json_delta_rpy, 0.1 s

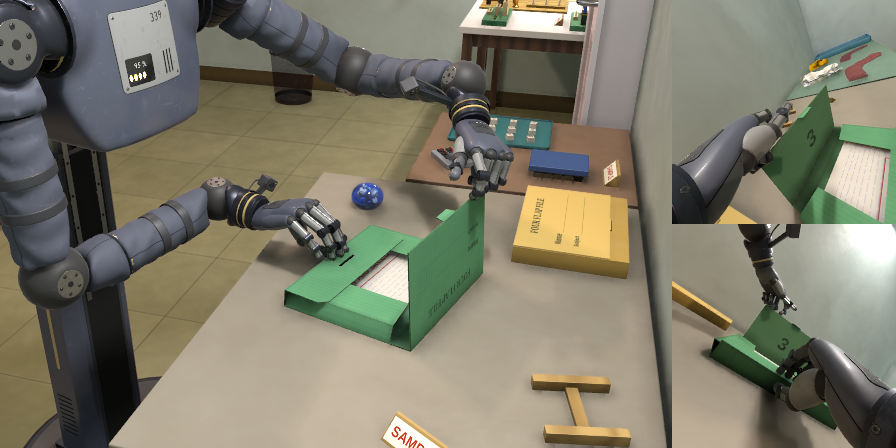R 378 99 787, 75 1 -66, 66 -2 75, 14, tips 15 36 123, 21 64 126, 4 66 126, -12 63 122, -27 58 109. L 570 166 890, 7 -42 -90, -70 63 -35, 0, tips 64 -95 80, 23 -83 104, 5 -40 64, -10 -37 58, -23 -38 54. Base. Camera 925 -851 1392, -44 78 -45, 87 50 0

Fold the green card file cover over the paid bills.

{"right": {"position": {"x": -0.2, "y": 0.0, "z": 0.3}, "grip": 0.00}, "left": {"position": {"x": -18.9, "y": 0.4, "z": -7.5}}}
